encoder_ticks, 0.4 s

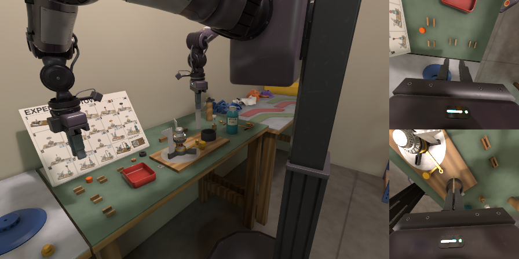R joints 106 33 -117 122 -67 2 -53, 378 -112 192, 1 0 -100, 75 -66 0, 2. L joints 116 73 -132 98 -72 5 -164, 436 434 181, 0 0 -100, -99 12 0, 22. Torso joints 838. Base. Camera -113 674 434, 51 -78 -36, -84 -54 -4
3259,2427,715,3431,1281,2070,1442,2,3364,2876,549,3160,1229,2103,186,22,838,0,0,2048

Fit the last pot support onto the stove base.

3203,2272,786,3420,1254,2054,1788,0,3363,2876,549,3160,1230,2103,186,22,839,0,0,2048
